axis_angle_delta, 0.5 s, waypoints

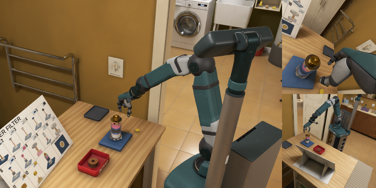R 583 26 168, 0 0 -100, 100 2 0, 30, tips 15 16 124, 15 78 126, 6 44 74. Base. Camera -399 858 1020, 62 -60 -50, -67 -74 5

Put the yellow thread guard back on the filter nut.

position: -0.9 -9.5 -11.1; rotation: -0.01 -0.02 -1.00 10.1; gripper: 3.0; thumb: 0.0 0.0 0.0; index: 0.0 0.0 0.0; middle: 0.0 0.0 0.0
base: 0.0 0.0 0.0
